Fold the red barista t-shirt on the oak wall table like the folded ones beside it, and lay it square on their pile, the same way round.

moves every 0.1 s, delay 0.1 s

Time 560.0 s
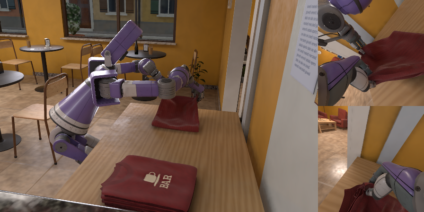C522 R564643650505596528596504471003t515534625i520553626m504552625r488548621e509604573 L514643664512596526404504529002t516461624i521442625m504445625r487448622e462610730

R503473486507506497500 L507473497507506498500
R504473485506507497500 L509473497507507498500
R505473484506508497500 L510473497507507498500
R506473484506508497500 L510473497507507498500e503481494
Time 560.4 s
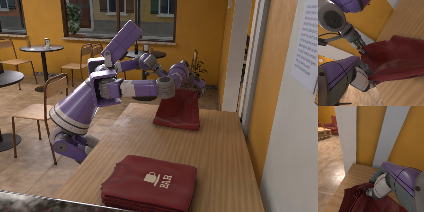C522 R565631644512592536593502463003t514534624i520553626m504552625r488548621e507600567 L517631663517592534407503537002t516461624i521442625m504445625r487448622e465602727

R506474483506507497500 L511473497506507497500e502481494
R506473484506507497500 L512473498506508497500e502483494
R506475485506508497500 L513474497507508498500e502484493
R506474487506508497500 L513474497507507498500t503468483
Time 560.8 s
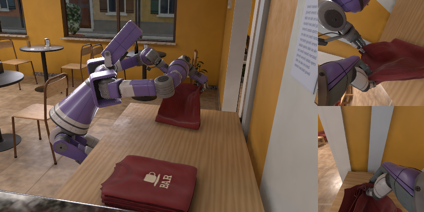C522 R568620637520588542589502454003t514534624i520553626m504552625r488548622e505597562 L522620662524588540412503547002t516461624i521442625m504445625r487448622e466595724

R506476488505508497500 L513476498505507497500
R507476489504508496500i499479490 L513476499504508497500
R507475489504509496500 L515476501504509497500
R507476490504509497500 L516476501504509497500
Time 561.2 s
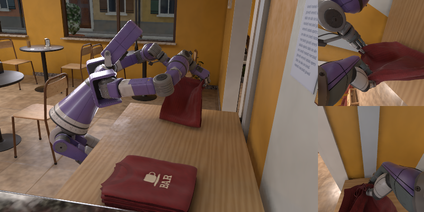C522 R571610632530584546583501444003t514534624i520553626m504552625r488548621e504595560 L528610661532584544417502556002t517460624i521442625m504445625r487448622e467590721

R507477490503509497500e498489502 L517477503504508497500
R508477491503509496500t506536483e498488503 L518477504504508497500
R508477491503509496500e498489503 L518477504504508497500
R508477492503509496500 L519477504504509496500
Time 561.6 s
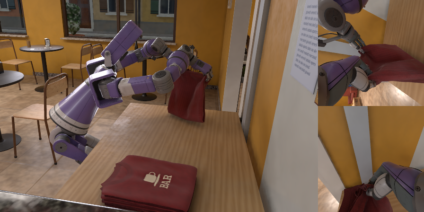C522 R574600628540580545575500434003t513534624i520553626m504553625r488548621e504590561 L535600662541580545425501566002t517460624i521442625m504445625r487448622e467587719

R508480492503508497500 L519480505504509497500
R509479494504508496500 L520479507504509497500
R509480495504509496500 L520480506504508497500
R509482497503509496500 L519481505504508496500
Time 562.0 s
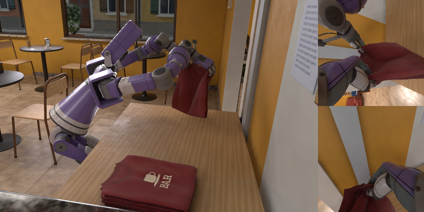C522 R578591625550575544567500425003t513535624i520553626m504553625r488548621e503587563 L544591664550575543434501575002t517460624i521442625m504445625r487448622e467584717

R509482497503509497500 L520483506503508496500
R509484498502508497500 L521484507502508497500
R509485499502508497500 L520485507502508497500
R509486500502507497500 L520486506502507497500
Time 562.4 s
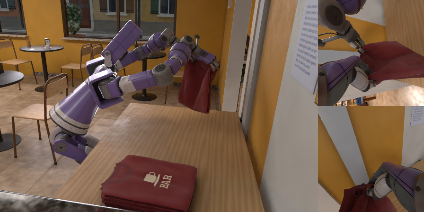C522 R582583623558571540557500418003t513535624i520553626m504553626r488548621e504584568 L553583666558571540443500582002t517460624i521442625m504445625r487448622e469583714

R509487500502507497500 L519488506502507497500
R508489500501506497500m501490494 L517489506502506497500e503496492
R507491500501506497500i499478490 L515490506501505497500e501495494
R506492500501505498500 L514491505501505498500
